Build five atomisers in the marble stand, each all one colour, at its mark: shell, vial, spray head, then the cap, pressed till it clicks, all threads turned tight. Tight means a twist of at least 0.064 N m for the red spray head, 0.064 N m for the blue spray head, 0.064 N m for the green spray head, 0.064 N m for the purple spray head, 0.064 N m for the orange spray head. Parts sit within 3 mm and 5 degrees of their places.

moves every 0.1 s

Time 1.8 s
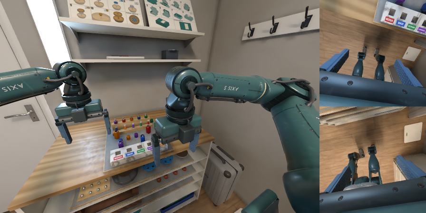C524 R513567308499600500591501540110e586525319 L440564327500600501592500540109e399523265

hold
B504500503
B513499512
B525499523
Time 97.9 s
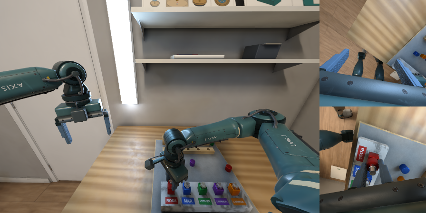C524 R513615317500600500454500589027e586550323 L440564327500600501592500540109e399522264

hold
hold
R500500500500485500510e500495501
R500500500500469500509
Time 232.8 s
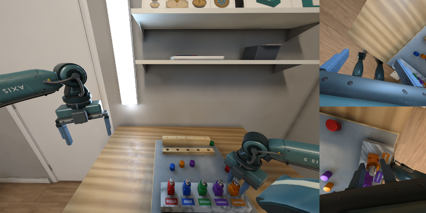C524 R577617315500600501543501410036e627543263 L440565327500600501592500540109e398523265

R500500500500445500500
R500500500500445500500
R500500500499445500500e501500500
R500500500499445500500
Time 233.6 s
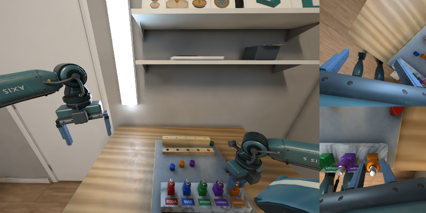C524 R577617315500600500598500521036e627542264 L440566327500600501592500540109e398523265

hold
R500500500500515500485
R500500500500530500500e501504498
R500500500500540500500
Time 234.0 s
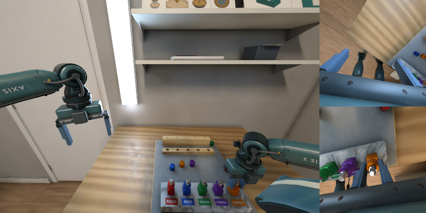C524 R577617315500600500600500491028e627543264 L440566327500600501592500540109e398523265

R500500500500548500500
R500500500500551500500
R500500500500551500500e501503498
R500500500500551500500
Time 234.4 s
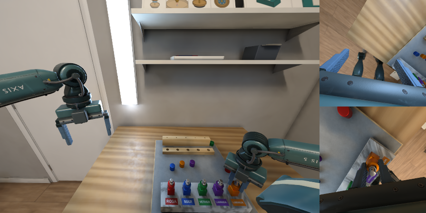C524 R577617315500600500572500430027e627543263 L440565327500600501592500540109e398523265

R500500500500551500500
R500500500500551500500
R500500500500551500500e500502500
R500500500500551500500
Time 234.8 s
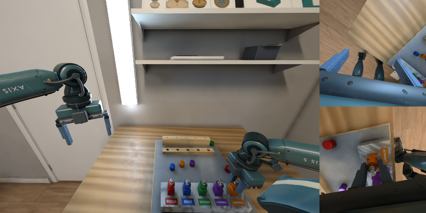C524 R577617315500600501492501400027e627544263 L440566327500600501592500540109e398523265

R500500500500551500500e500502500
R500500500500551500500
R500500500501551500500e501503497
R500500500501552500500
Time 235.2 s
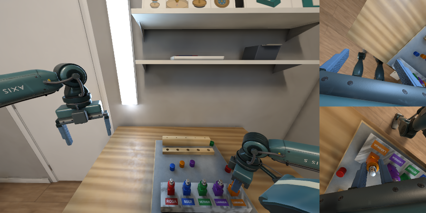C524 R577617315500600501424501435027e628544263 L440565327500600501592500540109e398523265

R500500500500552500500
R500500500500551500500e500501501
R500500500500549500500
R500500500500542500500
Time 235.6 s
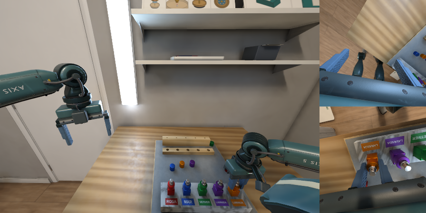C524 R577618315501600501400500505027e628545263 L440566327500600501592500540109e398523265

R500500500500533500500e500503500
R500500500500529500500
R500500500501529500500
R500500500501529500500
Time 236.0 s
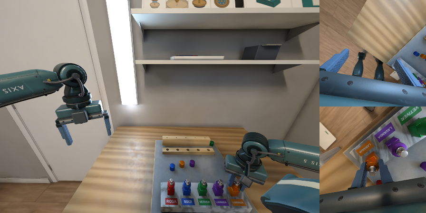C524 R577617315501600501413500549028e628545263 L440565327500600501592500540109e398523265

R500500500500526500500
R500500500500516500500
R500500500500506500500
hold
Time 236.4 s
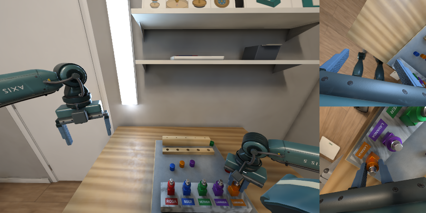C524 R577617315501600501423500564027e628545263 L440565327500600501592500540109e398523265

hold
R500500500500501500515
hold
hold
hold
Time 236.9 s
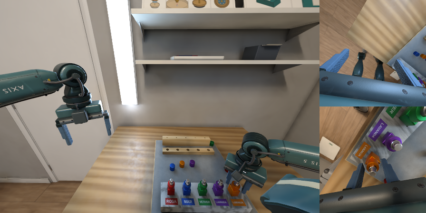C524 R577617315501600501424500565042e628545263 L440565327500600501592500540109e398523265

R500497500
R500492500e501505496
R500486500e501504495
R501480500e500501495
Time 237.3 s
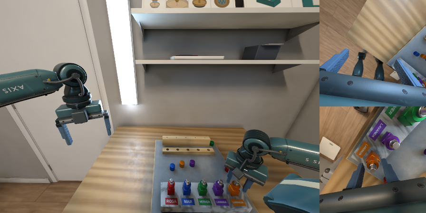C524 R577614315501600501424500565042e628546262 L440565327500600501592500540109e398523265

R501478502500491500500e501501496
R502479505499477500500
R505484511499463500500
R508492517500452500500
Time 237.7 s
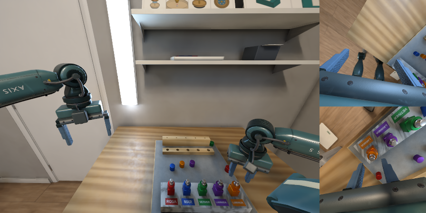C524 R578605318500600501407500537042e628547262 L440566327500600501592500540109e398523265

R510498521500446499500e499502511
R511501522500444499500e499503511
R511503522500444500500e498503512
R511504521499444500500
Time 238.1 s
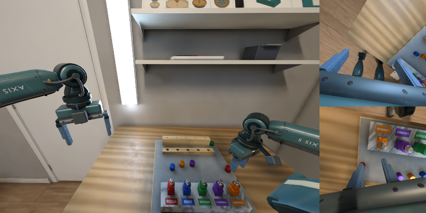C524 R583605327500600501410500456042e627547267 L440566327500600501592500540109e398523265

R511506521500443499500
R510507520500444500500
R509509519500444500500
R509512519500444500500
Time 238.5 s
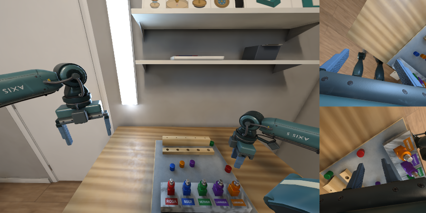C524 R588608336500600500475500403042e626547272 L440566327500600501592500540109e398523265

R509514517500444500500e498504512
R508516515500444500500
R506518513501443500500
R505521510500444500500
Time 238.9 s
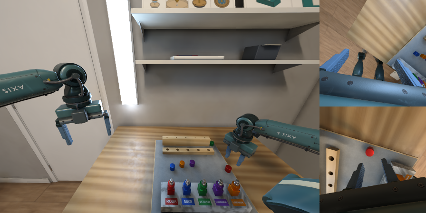C524 R591615343500600501557501418042e625547277 L440565327500600501592500540109e398523265

R503521507500446500500
R502521504500449500500
R501518502500457499500
R501513501500468500500
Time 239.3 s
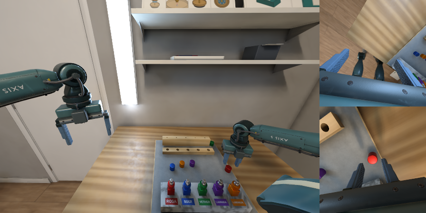C524 R592624345500600500598500480042e623548281 L440565327500600501592500540109e398523265

R501508501500480500500
hold
R500500500500498500500
hold
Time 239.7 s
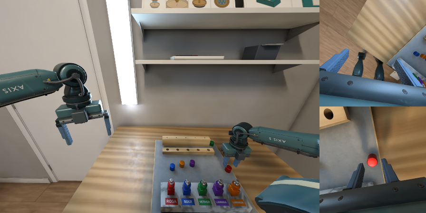C524 R592626346500600500600500498042e623548282 L440565327500600501592500540109e398523265

hold
R500508500
R500516500
R500516500
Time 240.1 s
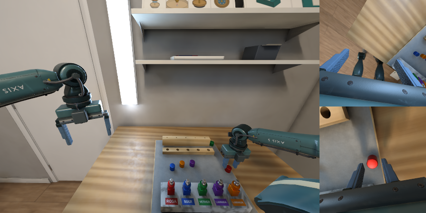C524 R592630346500600500600500498042e623548283 L440565327500600501592500540109e398523265

R500513500
R500507500
hold
hold
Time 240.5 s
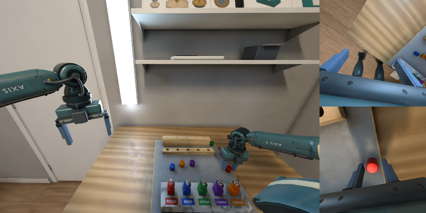C524 R592633346500600500600500498042e622548284 L440565327500600501592500540109e398523265

R500500500501500500460
R500500500500500500460
R500500499500500500460
hold
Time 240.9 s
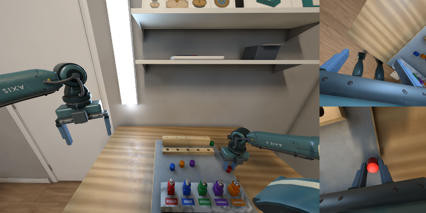C524 R592633346500600501600500498027e622548283 L440565327500600501592500540109e398523265

hold
hold
R500498500
R499489500
R496477500
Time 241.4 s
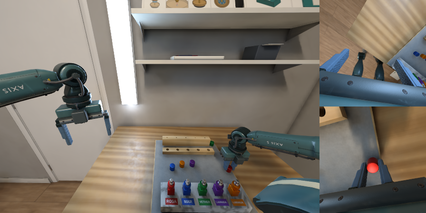C524 R592631345500600501600500498027e623548283 L440565327500600501592500540109e398523264

R489466497
R480460493e503501493
R471462489
R465469487
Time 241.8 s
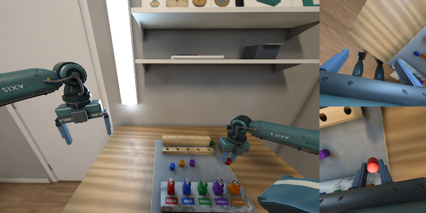C524 R584614343500600501600500498027e624547280 L440565327500600501592500540109e399523265

R459476485
R456481483
R454486483
R454490483
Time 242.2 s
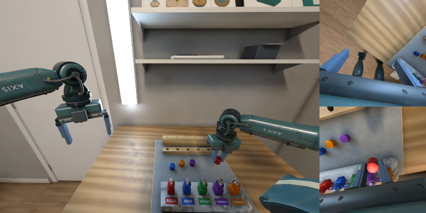C524 R565605336500600501600500498027e621548287 L440565327500600501592500540109e399523265

R453492483e485501529
R453493483e481498532 Le499499500
R453495482
R453497482
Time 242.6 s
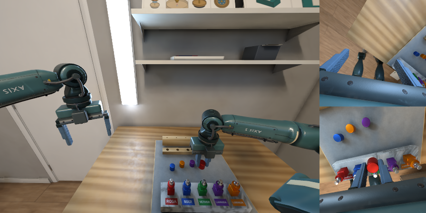C524 R543603328500600501600500498027e613549301 L440566327500600501592500540109e398523265

R452498482
R453499483
R456500483
R460501485
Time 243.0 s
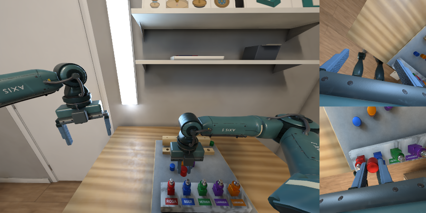C524 R522602320500600501600500498027e597550317 L440565327500600501592500540109e398523265

R470503489e471500519
R480505493e479498512
R490503496e490499506
hold
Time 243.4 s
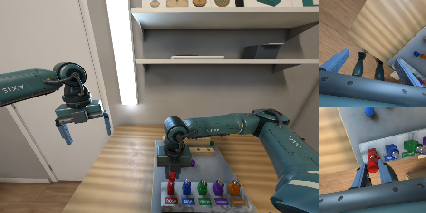C524 R513603317500600501600500498027e587549323 L440565327500600501592500540109e399523265

R500499500
hold
R500501500
R500503500
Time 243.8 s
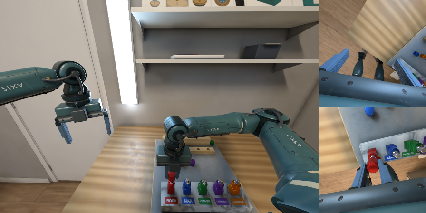C524 R512603317500600501600500498027e587549323 L440564327500600501592500540109e399523265

R500506500
R500510500
R500512500
R500511500
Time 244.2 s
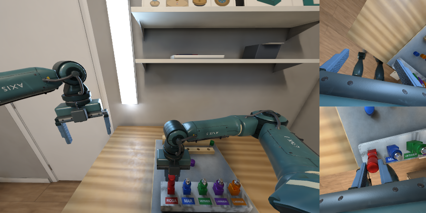C524 R512607317500600500600500498027e587551323 L440564327500600501592500540109e399523265

R500509501
R500507500
R500506500
R500506500
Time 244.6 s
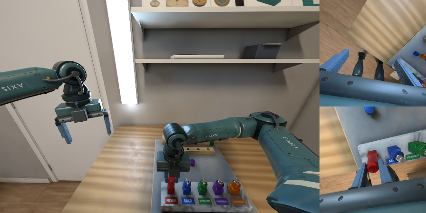C524 R512609317500600501600500498027e587552323 L440564327500600501592500540109e399523265

R500508500
R501510500
R500511500
R500510499499500500500
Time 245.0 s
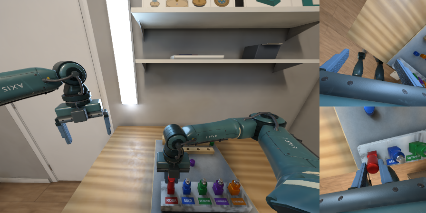C524 R512610317500600501600500498027e587552323 L440564327500600501592500540109e399523265

hold
R501504499
R501501500
R500500500
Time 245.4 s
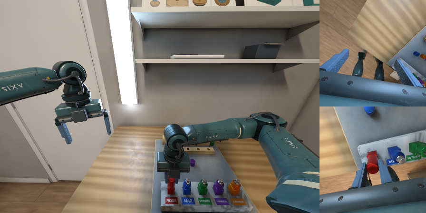C524 R513610317500600501600500498027e587552323 L440564327500600501592500540109e399523265

hold
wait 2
R500500499500500500515
hold
hold
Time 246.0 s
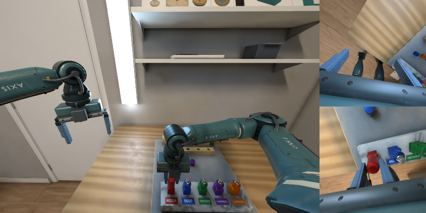C524 R512610317500600501600500498035e587552323 L440564327500600501592500540109e399523265

hold
hold
hold
R500494501
R500483501
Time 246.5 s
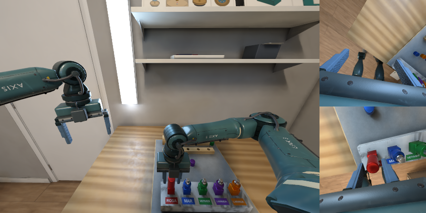C524 R512609317500600501600500498042e587552323 L440564327500600501592500540109e399523265

R502479510
R505483527
R507493540
R508504546
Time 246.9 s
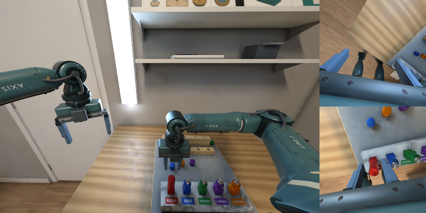C524 R514602328499600500600501498042e589549322 L440564327500600501592500540109e399523265

R508515545
R507526541e498505501
R505534533
R503537522
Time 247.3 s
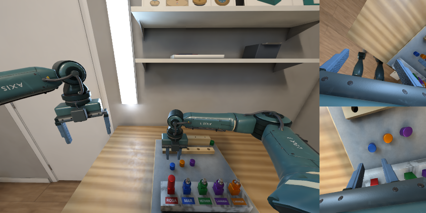C524 R518612345500600500600500498042e589552322 L440564327500600501592500540109e399523265

R503536512
R502528505
R500517501
R499507500500500500500
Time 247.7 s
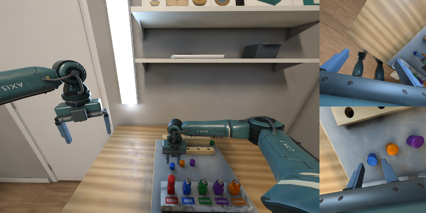C524 R519624349500600500600500498042e587556322 L440564327500600501592500540109e399523265

hold
hold
hold
R500508500
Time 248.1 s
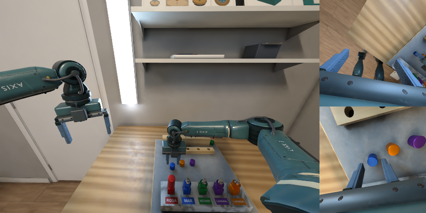C524 R518625349500600500600500498042e587557322 L440564327500600501592500540109e399523265

R500515500
R500516500
R500513500
R500508500
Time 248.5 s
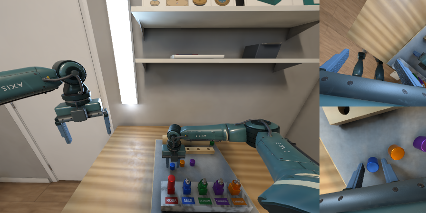C524 R518632349500600500600500498042e586559322 L440564327500600501592500540109e399523265

hold
hold
hold
R500500500500500500460
R500500500500500500460
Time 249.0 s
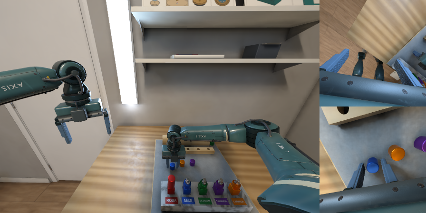C524 R518632349500600500600500498035e586559322 L440564327500600501592500540109e399523265

R500500500500500500460
hold
hold
hold
R500494500
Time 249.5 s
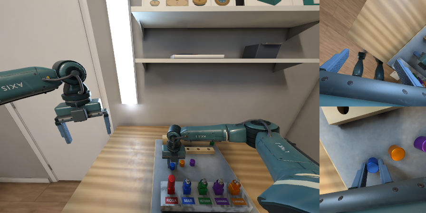C524 R518632349500600500600500498027e586559322 L440564327500600501592500540109e399523265

R500483500
R501470497
R503460492
R505457485
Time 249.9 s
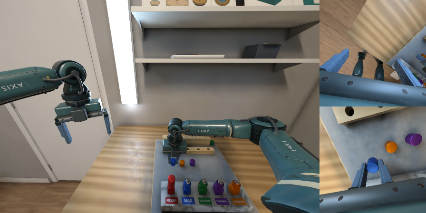C524 R519622348500600500600500498027e589555322 L440564327500600501592500540109e399523265

R507459477
R510467469
R513476461e519488488
R514484458
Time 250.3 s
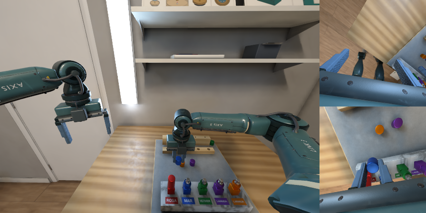C524 R523605334500600501600501498027e596549317 L440564327500600501592500540109e399523265

R514491459
R512497465
R508500473
R505501484
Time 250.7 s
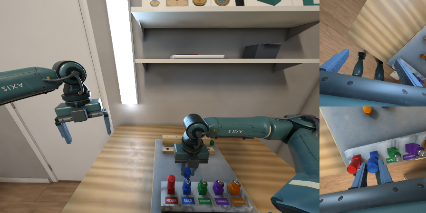C524 R528602318500600501600500498027e603549312 L440564327500600501592500540109e399523265

R502500494
R500500499
hold
hold
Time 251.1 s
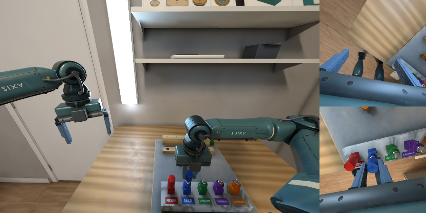C524 R529603317500600500600500498027e603549311 L440564327500600501592500540109e399523265

R500503500
R500506499
R500510499
R500512500
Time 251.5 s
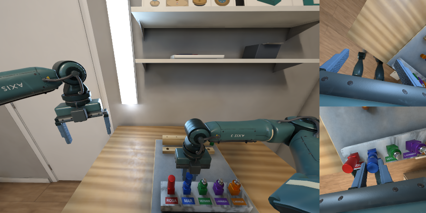C524 R529606316500600500600500498027e603550311 L440564327500600501592500540109e399523265

R500511500
R500509500
R500507500
R500506501
